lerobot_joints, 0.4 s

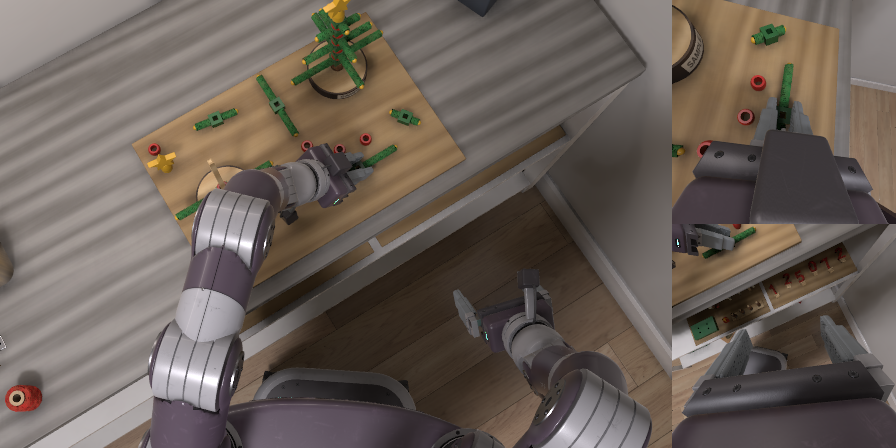R joints 30 -9 43 137 118 31 13, 332 -228 970, 56 21 -80, 35 -94 0, 94. L joints -10 50 26 84 -63 -35 24, 557 -14 848, 42 -59 -69, -81 -58 0, 21. Torso joints 719. Base. Camera 148 8 2163, 22 1 -97, 7 -100 1
{"right_j1.pos": 30.2, "right_j2.pos": -9.4, "right_j3.pos": 43.1, "right_j4.pos": 137.1, "right_j5.pos": 118.3, "right_j6.pos": 31.4, "right_j7.pos": 13.4, "right_grip.pos": 100, "left_j1.pos": -10.0, "left_j2.pos": 50.5, "left_j3.pos": 26.3, "left_j4.pos": 83.7, "left_j5.pos": -63.2, "left_j6.pos": -34.8, "left_j7.pos": 24.4, "left_grip.pos": 23, "t1.pos": 719.3, "forward.pos": 0.0, "left.pos": 0.0, "turn_left.pos": 0.0}

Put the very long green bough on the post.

{"right_j1.pos": 30.3, "right_j2.pos": -9.5, "right_j3.pos": 43.1, "right_j4.pos": 137.2, "right_j5.pos": 118.3, "right_j6.pos": 31.5, "right_j7.pos": 13.3, "right_grip.pos": 100, "left_j1.pos": -9.5, "left_j2.pos": 45.9, "left_j3.pos": 27.3, "left_j4.pos": 87.4, "left_j5.pos": -61.9, "left_j6.pos": -34.5, "left_j7.pos": 24.1, "left_grip.pos": 0, "t1.pos": 719.4, "forward.pos": 0.1, "left.pos": -0.1, "turn_left.pos": 0.0}
